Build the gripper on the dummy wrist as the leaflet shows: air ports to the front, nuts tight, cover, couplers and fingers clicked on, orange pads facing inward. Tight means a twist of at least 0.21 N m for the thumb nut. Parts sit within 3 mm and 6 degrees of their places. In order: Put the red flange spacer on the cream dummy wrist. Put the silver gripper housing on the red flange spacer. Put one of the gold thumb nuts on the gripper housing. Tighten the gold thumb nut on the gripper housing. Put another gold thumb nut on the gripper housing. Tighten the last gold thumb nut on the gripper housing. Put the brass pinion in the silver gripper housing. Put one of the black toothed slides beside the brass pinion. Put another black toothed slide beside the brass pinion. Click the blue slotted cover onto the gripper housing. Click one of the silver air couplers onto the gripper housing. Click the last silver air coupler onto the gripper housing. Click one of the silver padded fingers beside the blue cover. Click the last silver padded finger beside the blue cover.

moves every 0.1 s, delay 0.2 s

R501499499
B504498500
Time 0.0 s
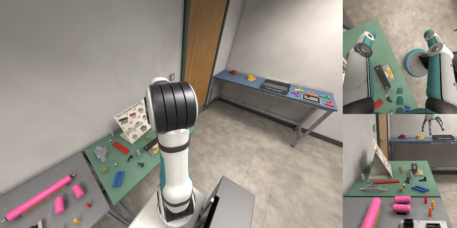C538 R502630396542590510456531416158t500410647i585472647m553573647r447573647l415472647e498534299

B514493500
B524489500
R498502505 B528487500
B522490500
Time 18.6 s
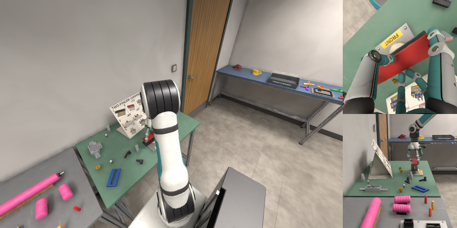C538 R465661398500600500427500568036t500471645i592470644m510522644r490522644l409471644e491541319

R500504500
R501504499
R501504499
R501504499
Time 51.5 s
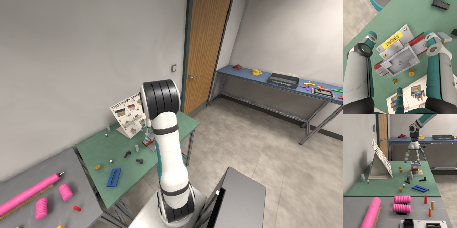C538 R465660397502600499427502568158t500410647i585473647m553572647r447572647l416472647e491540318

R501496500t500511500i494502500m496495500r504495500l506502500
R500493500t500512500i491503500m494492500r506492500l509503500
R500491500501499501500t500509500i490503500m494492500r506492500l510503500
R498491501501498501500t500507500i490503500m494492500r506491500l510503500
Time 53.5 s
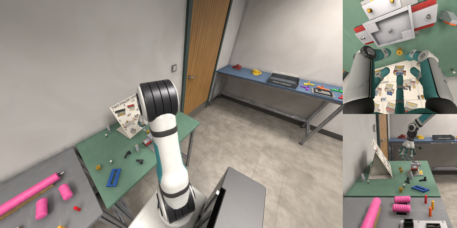C538 R450655411488595529408478533053t500459647i529491647m518525647r481525647l471491647e489539315

R491500509507493501500t500502500i496501499m497496499r503496499l504501499
R491500509508493500500t500510495i483506492m489485492r511485492l517506492
R491501508508493500500t500502500i500500501m500500501r500500501l500500501
R491503508507493501500t500501500i499500500m500499500r500499500l500501500
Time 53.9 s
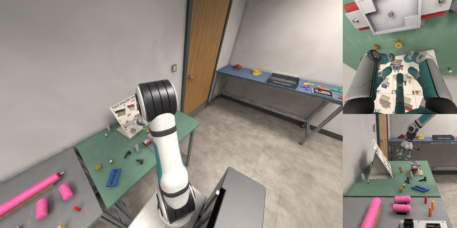C538 R446655415484592536406475522042t500467646i526492646m516522646r484522646l475492646e488540316

R492506508507494501500t500509497i491503495m494492495r506492495l509503495
R493510507507495500500t500499501i505498502m503504502r497504502l495498502
R494513504505496500500t500498501i504499502m502504502r497504502l496498502
R496513502503497500500t500496503i510497504m506509504r493509504l490497504
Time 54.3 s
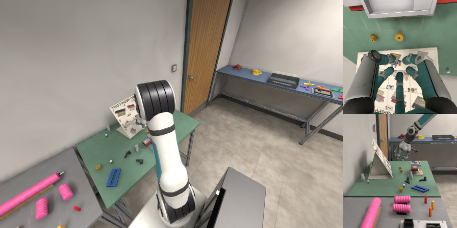C538 R442658419480587544404473510024t500475644i517495642m510514642r490514642l483495642e487541318

R498512501502498500500
R500511501i503499501l497499501
R500510500501500500500
R500508500
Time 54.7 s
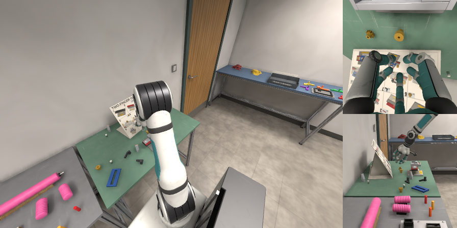C538 R440663421479586547404473505039t500472646i525492646m516522646r484522646l474492646e485543321

R500506500
R501505500
R501504499
R501503499
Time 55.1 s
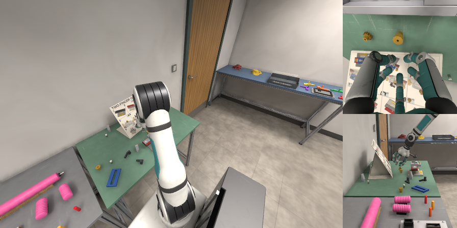C538 R440667421479585548404473505040t500472647i526491647m516523646r483523646l474491646e484544323

R501502499
hold
hold
hold
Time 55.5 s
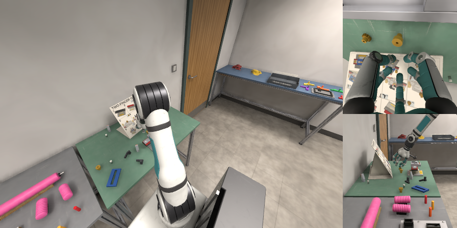C538 R440669421479585548404473505040t500472647i526491647m516523646r483523646l474491646e484545324

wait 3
R503502500496500498500
R505505500490500495500
R508508500484500493500
R510510500480500491500
R511511501478500490500
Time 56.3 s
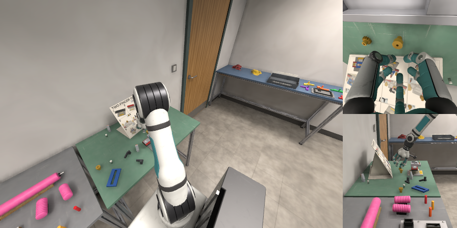C538 R441671421483591539403479508040t500472647i526491647m516523646r483523646l474491646e483547328

R512512501479500490500
R510516500483500493500
R507518499487500495500
R504517499493500497500
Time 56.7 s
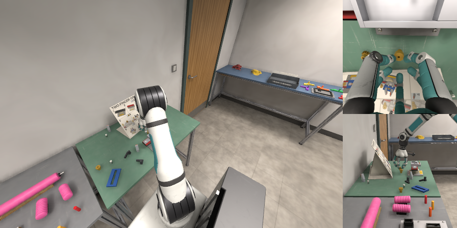C539 R446676420496600509401495512040t500472647i526491647m516523646r483523646l474491646e480556339

R501513499
R500506499
R500501499
hold
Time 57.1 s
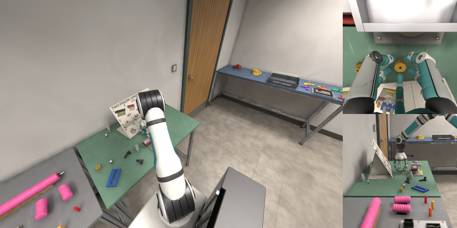C539 R448683420500600500401500512040t500472647i526491647m516523646r483523646l474491646e478561343

hold
Rt500503500i497501500m499498500r502498500l503501500
Rt500507500i493502500m496495500r504495500l506502500
Rt500510500i490503500m495492500r506492500l509503500
Rt500511500i490503500m494491500r507491500l510503500
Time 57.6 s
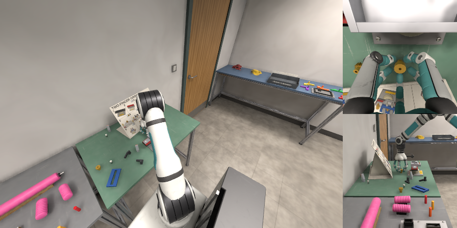C539 R448683420500600500401500512033t500476647i523493647m514520647r485520647l477492647e478561343

Rt500502499i496501498m498497498r502497498l504501498
Rt500505496i491503494m495493495r505494495l508503495
Rt500507495i489504493m494491493r506491493l511504493
Rm494492495r506492495
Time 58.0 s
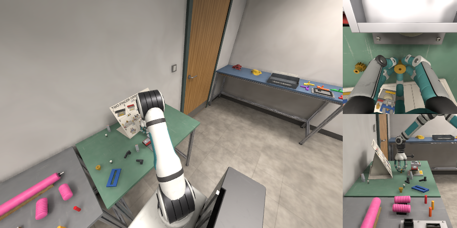C539 R448683420500600500401500512024t500480646i519494647m512516646r488516646l481494646e478561343

Rl510503495
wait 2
R501491499l510504495
R501483499
R501477499500499500500
R503474499500498500500i489504494m494491495r506491495l511504494
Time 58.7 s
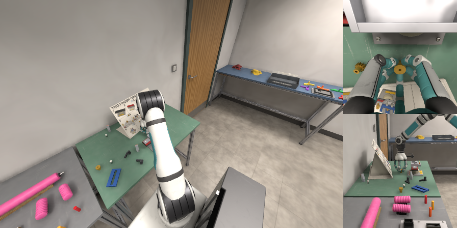C539 R448681420500600500401500512023t500481646i518494646m511516646r488516646l481494646e479559342

R506468498500495500500
R510465496500492500500
R517461495500486500500
R523460494500480500500
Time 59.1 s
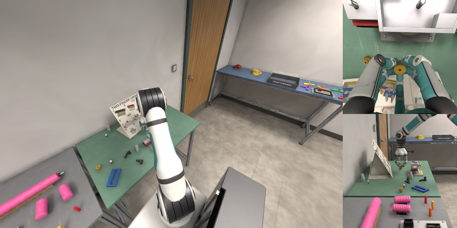C539 R449669419500600500400500506023t500481646i518494646m511516646r488516646l482494646e482554336

R531466492500474500500
R539476490500468500500
R544487489500463500500
R544497489500462499500
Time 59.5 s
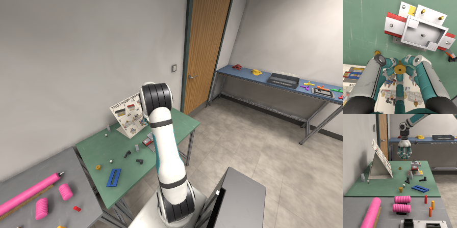C538 R461654417499600501404500473023t500481646i518494646m511516646r488516646l482494646e489546328

R535508490500470499500
R523516493500480500500
R511517497500489500500
R504513498
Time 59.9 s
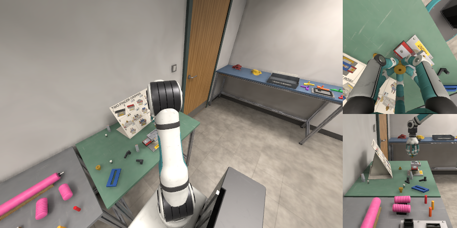C538 R477655413499600501427500431023t500481646i518494646m511516646r488516646l482494646e494544325

R501506499
hold
hold
hold
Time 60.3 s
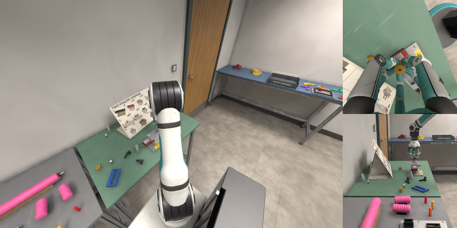C539 R479660412499600500432500427023t500481646i518494646m511516646r488516646l482494646e494544327

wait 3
R501500498501500500500
R501502498m495490495r505491496
R501504498501500499500
R500505499
R500504499
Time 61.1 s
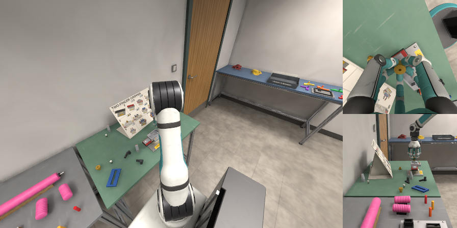C538 R479661412500600501432501427023t500481646i518494646m512516646r488516646l482494646e494544327

R501504500
R501504499
R501502499
R501499499
